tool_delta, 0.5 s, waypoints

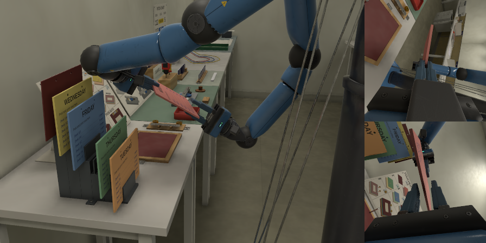R 29 352 1114, -83 -53 -15, 52 -85 10, 28. L -90 279 1104, 62 46 63, 52 -85 10, 5. Base. Camera 533, 0 34 94, 100 0 0

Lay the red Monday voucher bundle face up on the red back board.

R499500507500500500472 L499500500500500500495 B500500500
